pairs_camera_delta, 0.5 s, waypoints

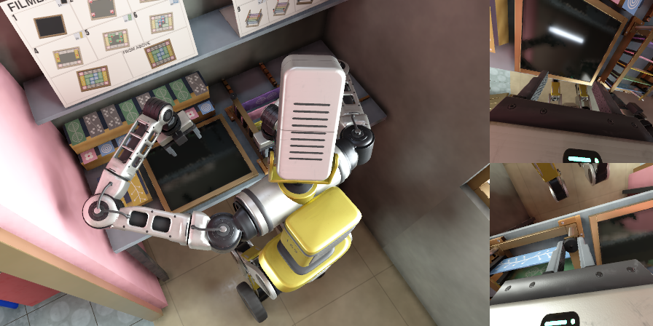R 87 -41 1276, 1 46 89, -90 40 -19, 24. L -186 -62 1162, 20 36 91, 80 -59 6, 85. Base. Camera 2049, -1 -46 -89

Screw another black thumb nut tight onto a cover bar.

R: position x=+0 y=-1 z=+0 rotation rx=+0.0 ry=+0.5 rz=+1.0 grip=+15 | L: position x=+0 y=+0 z=+0 | base forward=+0 left=+0 turn_left=+0.0
